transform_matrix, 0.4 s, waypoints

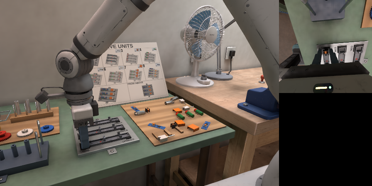R 382 416 870, 0 0 -100, 100 7 0, 26. Camera -95 420 1172, 89 -32 -33, -34 -94 0
matrix: -0.067 0.998 -0.001 0.382 0.998 0.067 0.003 0.416 0.003 -0.001 -1.000 0.870; gripper: 0.026

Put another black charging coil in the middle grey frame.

matrix: -0.067 0.998 -0.001 0.382 0.998 0.067 0.004 0.417 0.004 -0.001 -1.000 0.876; gripper: 0.029
